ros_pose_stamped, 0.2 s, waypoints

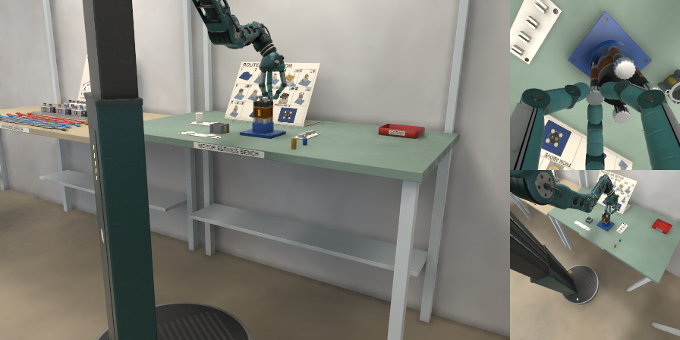R 516 291 1001, 0 0 -100, -67 74 0, 16, tips 0 -16 152, 14 8 152, -14 8 152. Base. Camera -300 -1184 1166, 43 86 -26, 89 -45 0
pose: {position: {x: 0.5157, y: 0.2911, z: 1.0011}, orientation: {x: 0.359, y: -0.933, z: 0.000, w: 0.001}}
gripper: {position: 0.0163}
thumb: {thumb_x: 0.0000, thumb_y: -0.0164, thumb_z: 0.1519}
index: {index_x: 0.0143, index_y: 0.0083, index_z: 0.1519}
middle: {middle_x: -0.0142, middle_y: 0.0082, middle_z: 0.1519}
base: {forward: 0.0000, left: 0.0000, turn_left: 0.000}

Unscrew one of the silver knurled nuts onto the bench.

pose: {position: {x: 0.5159, y: 0.2910, z: 1.0009}, orientation: {x: 0.589, y: -0.808, z: -0.001, w: 0.000}}
gripper: {position: 0.0007}
thumb: {thumb_x: 0.0000, thumb_y: -0.0059, thumb_z: 0.1464}
index: {index_x: 0.0003, index_y: -0.0003, index_z: 0.1434}
middle: {middle_x: -0.0002, middle_y: 0.0002, middle_z: 0.1433}
